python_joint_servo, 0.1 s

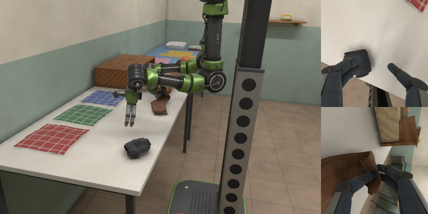R joints -10 -2 85 -15 -94 125, 373 -296 64, -36 -77 -52, -22 -47 85, 1, tips 0 -5 139, 12 12 145, -12 13 146. L joints 33 -11 114 42 -101 85, 396 332 137, 13 5 -99, 36 -93 0, 59, tips 0 39 146, 12 -38 147, -12 -38 146. Torso joints 751. Base. Camera 30 1386 642, 19 -91 -37, -98 -22 3
right.servo_j([-0.177, -0.032, 1.489, -0.264, -1.644, 2.187])
right.gripper.move(0.001)
right.move_thumb(0.000, -0.005, 0.139)
right.move_index(0.012, 0.012, 0.145)
right.move_middle(-0.012, 0.013, 0.146)
left.servo_j([0.569, -0.192, 1.990, 0.726, -1.760, 1.478])
left.gripper.move(0.059)
left.move_thumb(0.000, 0.039, 0.146)
left.move_index(0.012, -0.038, 0.147)
left.move_middle(-0.012, -0.038, 0.146)
torso.move(0.751)
base.move(0.000, 0.000, 0.000)

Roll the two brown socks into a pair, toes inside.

right.servo_j([-0.226, 0.017, 1.375, -0.340, -1.661, 2.246])
right.gripper.move(0.000)
right.move_thumb(0.000, 0.013, 0.129)
right.move_index(0.012, -0.009, 0.135)
right.move_middle(-0.012, -0.008, 0.135)
left.gripper.move(0.060)
